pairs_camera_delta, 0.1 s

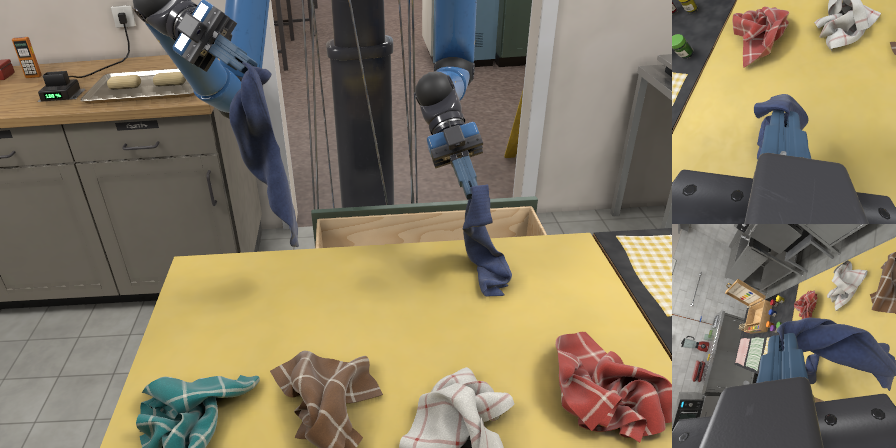R -144 -252 953, 74 57 -36, -57 81 14, 3. L 250 -63 1114, 25 90 -36, -95 30 12, 3. Base. Camera 1547, -7 -84 -54

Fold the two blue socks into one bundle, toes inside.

R: position x=+0 y=+0 z=+0 rotation rx=-0.1 ry=+0.0 rz=-0.1 grip=-3 | L: position x=-18 y=+20 z=+19 rotation rx=+2.8 ry=+6.3 rz=-2.2 grip=-3 | base forward=+0 left=+0 turn_left=+0.0
